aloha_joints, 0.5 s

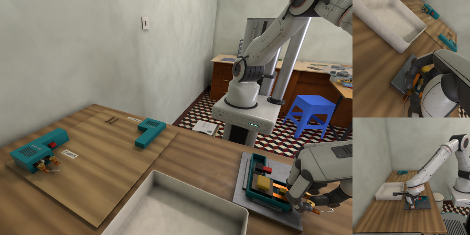R joints -45 36 87 -61 95 103, 548 304 43, 0 0 -100, 27 -96 0, 0, tips 13 54 155, 37 76 156, 9 63 98, -14 59 88, -31 57 79. Torso joints 479. Base. Camera 925 174 433, -71 -48 -51, -57 82 0
[-0.780, 0.621, 1.521, -1.065, 1.652, 1.803, 0.00, 0.013, 0.054, 0.155, 0.037, 0.076, 0.156, 0.009, 0.063, 0.098, -0.014, 0.059, 0.088, -0.031, 0.057, 0.079, 0.479, 0.000, 0.000, 0.000]

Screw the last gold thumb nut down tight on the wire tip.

[-0.780, 0.622, 1.521, -1.065, 1.651, 1.802, 0.00, 0.025, 0.056, 0.152, 0.028, 0.075, 0.153, 0.009, 0.063, 0.098, -0.014, 0.059, 0.087, -0.030, 0.057, 0.079, 0.479, 0.000, 0.000, 0.000]
